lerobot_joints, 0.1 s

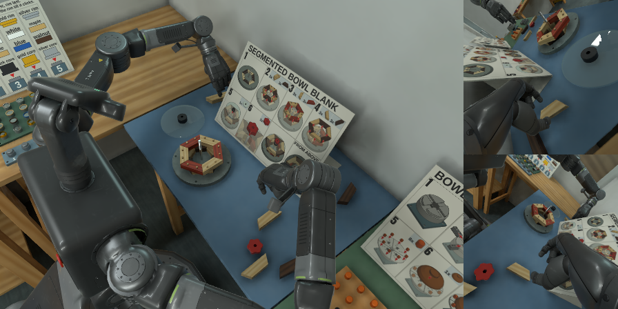R joints 103 62 -79 106 123 -77 -46, 422 -201 127, 0 0 -100, -3 100 0, 22, tips 15 22 124, 15 73 125, 6 44 74, -10 40 66, -21 39 59. L joints 106 41 -106 51 139 -84 -101, 595 296 51, 13 -3 -99, 23 97 0, 21, tips 15 -22 124, 15 -73 125, 6 -44 74, -10 -40 66, -22 -39 59. Torso joints 206. Base. Camera 59 -530 931, 36 50 -79, 80 -59 -1
{"right_j1.pos": 102.7, "right_j2.pos": 61.6, "right_j3.pos": -79.4, "right_j4.pos": 106.5, "right_j5.pos": 123.1, "right_j6.pos": -77.3, "right_j7.pos": -45.8, "right_grip.pos": 23, "right_thumb_x.pos": 14.6, "right_thumb_y.pos": 21.5, "right_thumb_z.pos": 124.3, "right_index_x.pos": 15.4, "right_index_y.pos": 72.6, "right_index_z.pos": 125.5, "right_middle_x.pos": 6.4, "right_middle_y.pos": 43.8, "right_middle_z.pos": 74.4, "right_ring_x.pos": -10.0, "right_ring_y.pos": 40.3, "right_ring_z.pos": 66.1, "right_little_x.pos": -21.4, "right_little_y.pos": 39.3, "right_little_z.pos": 59.2, "left_j1.pos": 106.2, "left_j2.pos": 41.4, "left_j3.pos": -105.8, "left_j4.pos": 51.3, "left_j5.pos": 139.0, "left_j6.pos": -83.7, "left_j7.pos": -100.8, "left_grip.pos": 22, "left_thumb_x.pos": 15.1, "left_thumb_y.pos": -21.8, "left_thumb_z.pos": 124.1, "left_index_x.pos": 15.3, "left_index_y.pos": -72.7, "left_index_z.pos": 125.1, "left_middle_x.pos": 6.1, "left_middle_y.pos": -43.5, "left_middle_z.pos": 74.2, "left_ring_x.pos": -10.3, "left_ring_y.pos": -40.0, "left_ring_z.pos": 65.9, "left_little_x.pos": -21.5, "left_little_y.pos": -39.5, "left_little_z.pos": 59.5, "t1.pos": 205.8, "forward.pos": 0.0, "left.pos": 0.0, "turn_left.pos": 0.0}

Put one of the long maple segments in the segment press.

{"right_j1.pos": 102.7, "right_j2.pos": 61.6, "right_j3.pos": -79.4, "right_j4.pos": 106.5, "right_j5.pos": 123.1, "right_j6.pos": -77.3, "right_j7.pos": -45.8, "right_grip.pos": 22, "right_thumb_x.pos": 14.8, "right_thumb_y.pos": 20.9, "right_thumb_z.pos": 124.3, "right_index_x.pos": 15.4, "right_index_y.pos": 72.5, "right_index_z.pos": 125.4, "right_middle_x.pos": 6.4, "right_middle_y.pos": 43.6, "right_middle_z.pos": 73.8, "right_ring_x.pos": -10.0, "right_ring_y.pos": 40.3, "right_ring_z.pos": 65.7, "right_little_x.pos": -21.3, "right_little_y.pos": 39.3, "right_little_z.pos": 59.3, "left_j1.pos": 105.9, "left_j2.pos": 41.5, "left_j3.pos": -105.7, "left_j4.pos": 51.5, "left_j5.pos": 138.9, "left_j6.pos": -83.4, "left_j7.pos": -100.9, "left_grip.pos": 22, "left_thumb_x.pos": 15.2, "left_thumb_y.pos": -21.6, "left_thumb_z.pos": 124.1, "left_index_x.pos": 15.1, "left_index_y.pos": -71.8, "left_index_z.pos": 125.0, "left_middle_x.pos": 6.0, "left_middle_y.pos": -43.6, "left_middle_z.pos": 74.1, "left_ring_x.pos": -10.3, "left_ring_y.pos": -40.4, "left_ring_z.pos": 65.8, "left_little_x.pos": -21.5, "left_little_y.pos": -39.6, "left_little_z.pos": 59.2, "t1.pos": 205.8, "forward.pos": 0.0, "left.pos": 0.0, "turn_left.pos": 0.0}
